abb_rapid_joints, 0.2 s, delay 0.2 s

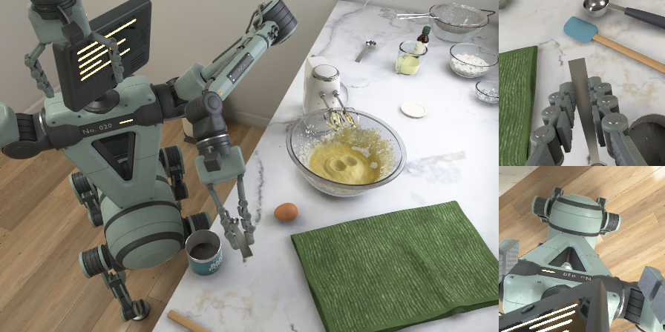R joints 162 17 -97 81 -22 112 -106, 280 -6 304, 0 0 -100, 0 -100 0, 116. L joints -25 138 49 112 91 -57 -120, 614 180 139, 75 -1 -66, -8 -99 -7, 15. Torso joints 233. Camera 960 48 720, -63 27 -73, 39 92 0
T_ROB_R: MoveAbsJ [161.6,17.2,-97.3,81.0,-22.0,112.2,-106.2], vmax, fine, tool0;
T_ROB_R: g_MoveTo 116.0;
T_ROB_L: MoveAbsJ [-25.4,137.9,49.1,112.4,90.8,-57.4,-120.2], vmax, fine, tool0;
T_ROB_L: g_MoveTo 15.3;
Set_torso [232.7];

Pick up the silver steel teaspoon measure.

T_ROB_R: MoveAbsJ [161.6,17.3,-97.3,81.1,-22.1,112.1,-106.2], vmax, fine, tool0;
T_ROB_L: MoveAbsJ [-29.2,139.6,54.6,127.5,51.2,-64.0,-80.2], vmax, fine, tool0;
T_ROB_L: g_MoveTo 0.4;
